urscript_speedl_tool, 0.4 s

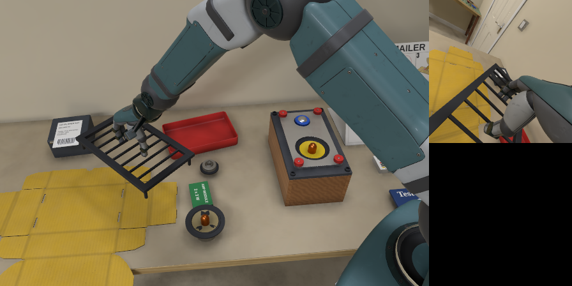R -218 633 660, -2 100 0, -76 -1 65, 59, tips 15 10 124, 23 84 125, 6 84 125. Base. Camera 839, -2 69 72, 100 3 0

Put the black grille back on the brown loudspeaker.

speedl(in_tool([-0.223, -0.076, -0.006, -0.01, -0.01, 0.36]), a=5)
rq_move(138)
set_thumb([-0.005, 0.001, 0.000])
set_index([0.000, 0.000, 0.000])
set_middle([0.003, 0.002, -0.002])
set_base([0.000, 0.000, 0.000])
